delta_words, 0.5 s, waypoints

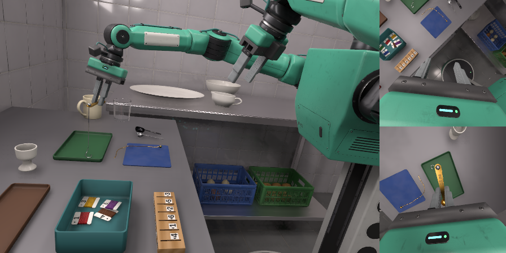R -264 209 777, -22 96 -16, -97 -20 10, 10. L 139 61 629, -30 90 32, 72 -1 70, 60. Camera 376, 4 31 95, 99 -13 0

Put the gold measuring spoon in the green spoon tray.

R left 2 down 98 away 10 tipaway 1 close 2 L right 0
